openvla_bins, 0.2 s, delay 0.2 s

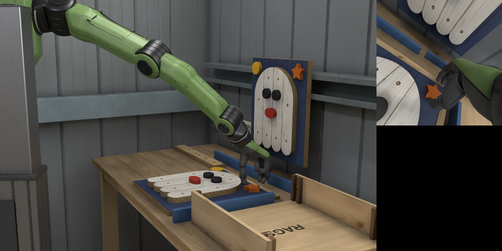R 203 169 1408, -3 99 16, 90 -5 44, 47, tips 15 16 125, 24 78 125, 7 78 125, -10 40 66. Base. Camera 486, 0 -98 -19

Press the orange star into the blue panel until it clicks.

128 128 128 128 128 129 124 128 128 128 128 128 128 128 128 128 128 128 128 128 128 128
